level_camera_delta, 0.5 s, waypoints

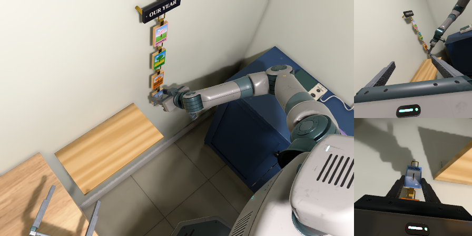R 26 1149 755, -49 69 54, -74 0 -67, 57. L -216 926 231, 19 7 98, 91 37 -20, 128. Base. Camera 2062, 8 87 49, 100 -9 0

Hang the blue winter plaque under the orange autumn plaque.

R495514506500500500490 L500500500500500500500 B500500500
